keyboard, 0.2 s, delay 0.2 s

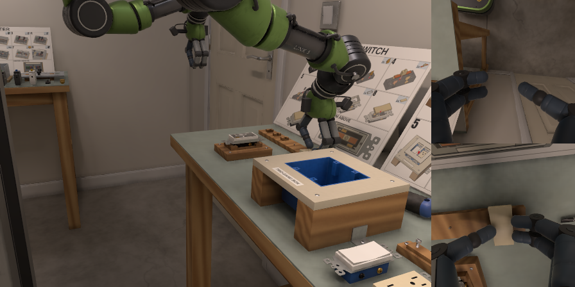R 243 288 811, 0 100 0, 38 0 -93, 19, tips 0 -18 129, 12 18 130, -12 18 130. L -65 139 1189, 0 100 0, -39 0 92, 39, tips 0 28 130, 12 -27 131, -12 -28 131. Base. Camera 310, 1 32 95, 100 -2 0

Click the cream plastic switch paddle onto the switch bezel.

R> a4 r17 w1 j1 x15 L> x1
